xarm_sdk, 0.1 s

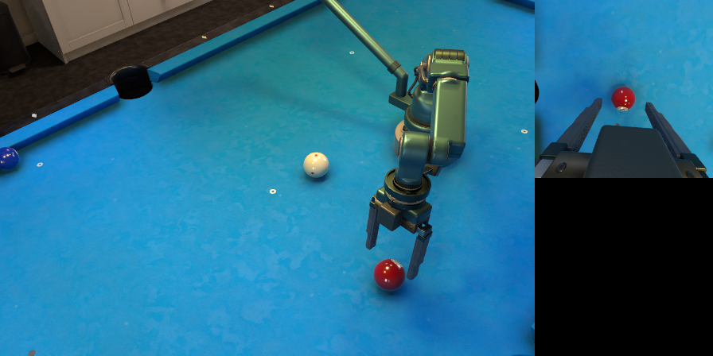R 359 186 82, 10 0 -100, 0 -100 0, 80. Camera 850 514 815, -44 -59 -68, -75 65 -8
arm.set_servo_cartesian([358.8, 185.8, 82.5, 179.7, -5.5, -0.1])
arm.set_gripper_position(846)

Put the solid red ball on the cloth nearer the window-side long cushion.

arm.set_servo_cartesian([358.8, 185.8, 77.4, 179.8, -5.5, 0.0])
